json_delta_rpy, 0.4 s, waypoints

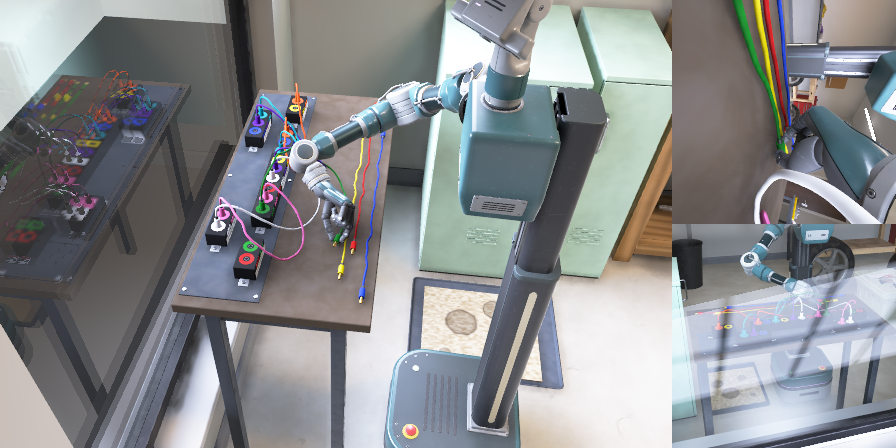R 376 -50 11, -2 76 -65, -100 0 3, 0, tips 14 38 123, 15 62 125, 6 44 69, -10 40 60, -21 40 55. Base. Camera 196 1061 1120, 12 -72 -69, -99 -16 0

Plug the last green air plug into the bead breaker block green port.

{"arm": {"position": {"x": -0.7, "y": -0.1, "z": -3.8}, "rotation": {"roll": 0.1, "pitch": -0.4, "yaw": -8.0}, "thumb": {"thumb_x": 3.0, "thumb_y": 19.0, "thumb_z": -8.0}, "index": {"index_x": 4.0, "index_y": -24.0, "index_z": -10.0}, "middle": {"middle_x": 0.1, "middle_y": 0.1, "middle_z": -4.9}, "ring": {"ring_x": 0.0, "ring_y": 1.0, "ring_z": -3.0}, "little": {"little_x": -0.4, "little_y": 0.8, "little_z": -3.2}}}
